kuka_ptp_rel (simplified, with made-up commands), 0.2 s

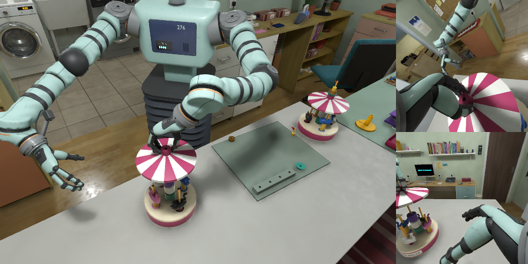R joints 74 25 -39 17 136 -82 0, 646 -121 200, -35 62 -70, 88 47 -2, 81, tips 13 -10 103, 18 89 104, 3 90 105. L joints 70 39 -41 70 119 -92 -13, 575 108 265, 2 -1 -100, -22 97 -1, 21, tips 13 -22 104, 20 -56 105, 5 -56 105. Torso joints 321. Base. Camera 1002 263 711, -75 -12 -65, -18 98 2

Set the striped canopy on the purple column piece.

R: PTP_REL {A1 0.03, A2 -0.03, A3 0.01, A4 -0.10, A5 0.01, A6 -0.03, A7 -0.04}
L: PTP_REL {A1 -1.07, A2 -0.52, A3 -0.05, A4 -0.20, A5 -1.08, A6 0.99, A7 -1.05}
L: GRIP(5.8)
